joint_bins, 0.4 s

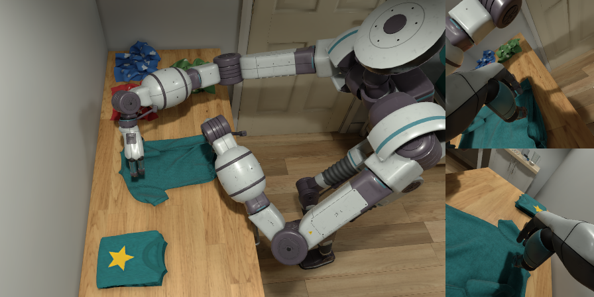R joints 95 25 -58 59 93 -78 -61, 890 -106 882, -1 -1 -100, 9 100 -1, 37, tips 21 29 153, 30 87 154, 6 87 154. L joints 75 16 -52 107 65 -83 -21, 596 -157 889, 1 -1 -100, 0 100 -1, 37, tips 21 -29 153, 30 -86 154, 6 -87 154. Torso joints 426. Base. Camera 801 720 2019, -17 -59 -79, -98 20 5

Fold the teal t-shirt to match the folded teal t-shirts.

130 116 120 132 124 137 144 79 128 128 128 128 128 128 128 128 128 125 148 140 137 143 124 118 79 128 128 128 128 128 128 128 128 128 128 128 128 128
